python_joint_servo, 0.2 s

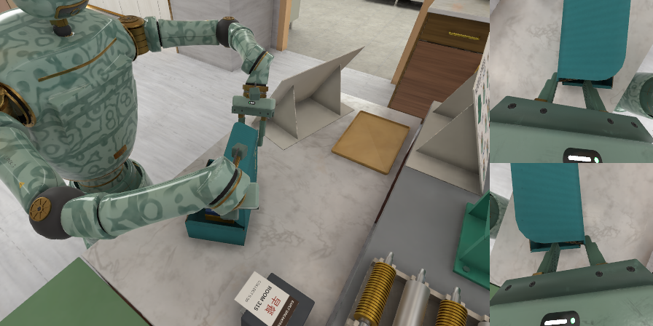R joints 93 23 -57 59 134 -119 -35, 649 -128 180, -11 48 -87, 94 33 6, 46. L joints 105 37 -84 92 123 -80 -8, 599 86 181, 11 -48 -87, -99 -11 -6, 46. Torso joints 179. Base. Camera 818 -480 702, -27 65 -71, 92 39 0
right.servo_j([1.628, 0.399, -0.999, 1.030, 2.333, -2.080, -0.606])
right.gripper.move(0.046)
left.servo_j([1.825, 0.643, -1.468, 1.613, 2.141, -1.394, -0.140])
left.gripper.move(0.046)
torso.move(0.179)
base.move(0.000, 0.000, 0.000)

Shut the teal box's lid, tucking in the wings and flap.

right.servo_j([1.557, 0.485, -0.974, 1.228, 2.286, -2.011, -0.597])
left.servo_j([1.811, 0.678, -1.478, 1.736, 2.039, -1.343, -0.092])
